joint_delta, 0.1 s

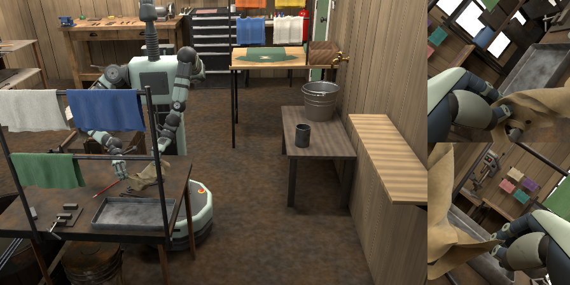R joints 33 42 113 103 -21 32 -117, 573 -97 808, 54 34 -77, 81 6 59, 0, tips 11 44 100, 19 44 105, 3 44 104, -11 41 102. L joints 127 -1 12 103 -10 23 -16, 582 53 883, 19 -18 -97, -91 35 -24, 0, tips 14 -37 103, 15 -49 106, 3 -47 105, -10 -41 102. Torso joints 691. Base. Camera 1969 364 1724, -88 -3 -47, -1 100 -4

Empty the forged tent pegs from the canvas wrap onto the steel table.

R507499503500529505496500t505518489i497485492m501495497r500500500 L479514482483478480478501t502475486i502521491m501508496r500500499 B500500500
